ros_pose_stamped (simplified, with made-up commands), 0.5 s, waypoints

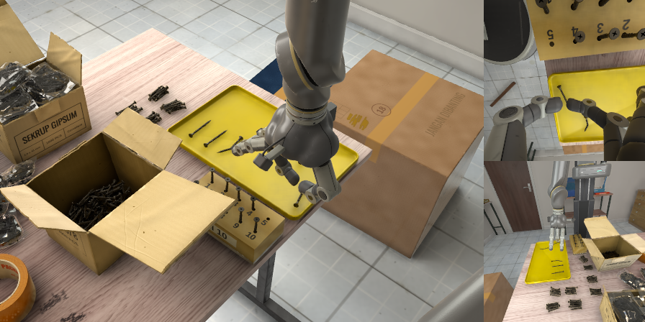R 526 -184 790, 1 -8 -100, 100 7 1, 6, tips 0 -15 158, 30 124 157, 0 13 160, -30 125 157. Camera 107 292 1487, 54 -44 -72, -61 -79 4
pose: {position: {x: 0.5258, y: -0.1840, z: 0.7904}, orientation: {x: 0.681, y: 0.731, z: -0.026, w: 0.034}}
gripper: {position: 0.0055}
thumb: {thumb_x: 0.0000, thumb_y: -0.0154, thumb_z: 0.1580}
index: {index_x: 0.0303, index_y: 0.1245, index_z: 0.1568}
middle: {middle_x: 0.0000, middle_y: 0.0134, middle_z: 0.1600}
ring: {ring_x: -0.0303, ring_y: 0.1248, ring_z: 0.1570}

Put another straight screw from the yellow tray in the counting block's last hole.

pose: {position: {x: 0.5245, y: -0.1720, z: 0.7649}, orientation: {x: 0.681, y: 0.731, z: -0.027, w: 0.034}}
gripper: {position: 0.0053}
thumb: {thumb_x: 0.0000, thumb_y: -0.0152, thumb_z: 0.1581}
index: {index_x: 0.0303, index_y: 0.1241, index_z: 0.1570}
middle: {middle_x: 0.0000, middle_y: 0.0140, middle_z: 0.1607}
ring: {ring_x: -0.0303, ring_y: 0.1243, ring_z: 0.1574}
